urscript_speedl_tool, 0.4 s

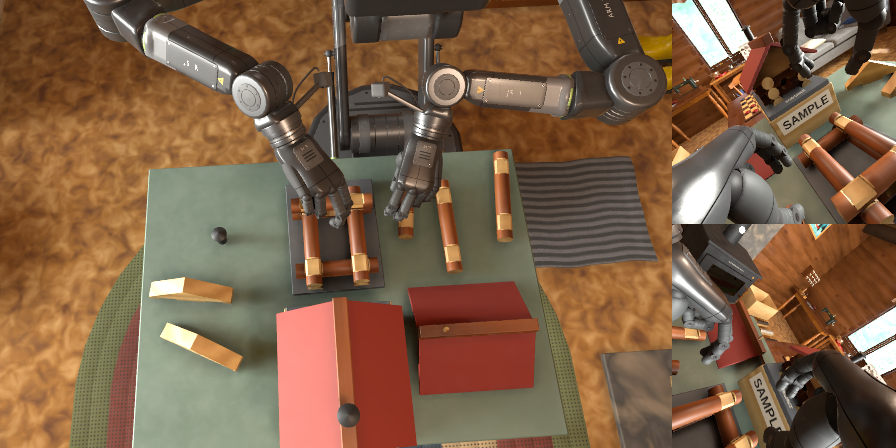R -14 864 359, 6 94 -33, 67 -28 -69, 41, tips 15 19 124, 23 75 125, 6 75 125, -10 40 66, -21 39 60. L 109 946 411, -23 95 -19, 10 22 97, 42, tips 14 -18 124, 24 -75 125, 6 -75 126, -10 -40 66, -21 -39 60. Base. Camera 1850, 0 93 36, 100 0 0

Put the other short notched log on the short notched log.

speedl(in_tool([0.197, 0.000, 0.086, -0.02, 0.14, -0.70]), a=5) # right
rq_move(145) # right
set_thumb([0.000, 0.000, 0.000]) # right
set_index([0.000, 0.000, 0.000]) # right
set_middle([0.000, 0.000, 0.000]) # right
set_ring([0.000, 0.000, 0.000]) # right
set_little([0.000, 0.000, 0.000]) # right
speedl(in_tool([-0.170, -0.015, -0.060, 0.09, -0.20, 0.34]), a=5) # left
rq_move(143) # left
set_thumb([0.000, 0.000, 0.000]) # left
set_index([0.000, 0.000, 0.000]) # left
set_middle([0.000, 0.000, 0.000]) # left
set_ring([0.000, 0.000, 0.000]) # left
set_little([0.000, 0.000, 0.000]) # left
set_base([0.000, 0.000, 0.000])
